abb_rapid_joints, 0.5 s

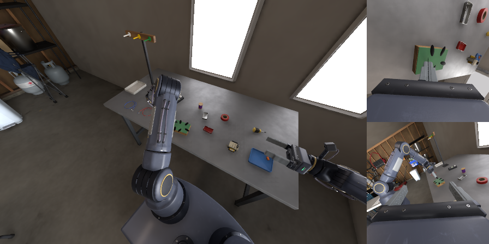R joints 22 34 12 103 59 78 67, 448 -84 282, -3 100 -7, 93 0 -36, 110. L joints 16 51 -53 79 57 78 122, 448 453 70, 21 -52 -83, 30 -77 56, 0. Torso joints 527. Camera 34 48 736, 51 39 -77, 61 -79 0
T_ROB_R: MoveAbsJ [21.9,34.1,11.5,102.8,58.7,77.7,66.7], vmax, fine, tool0;
T_ROB_R: g_MoveTo 110.0;
T_ROB_L: MoveAbsJ [16.0,51.2,-53.2,79.3,57.0,78.4,122.1], vmax, fine, tool0;
T_ROB_L: g_MoveTo 0.1;
Set_torso [527.2];

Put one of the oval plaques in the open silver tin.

T_ROB_R: MoveAbsJ [21.9,33.9,11.6,102.8,58.7,77.8,66.9], vmax, fine, tool0;
T_ROB_L: MoveAbsJ [3.6,50.1,-57.0,77.3,49.1,73.1,118.5], vmax, fine, tool0;
Set_torso [525.8];
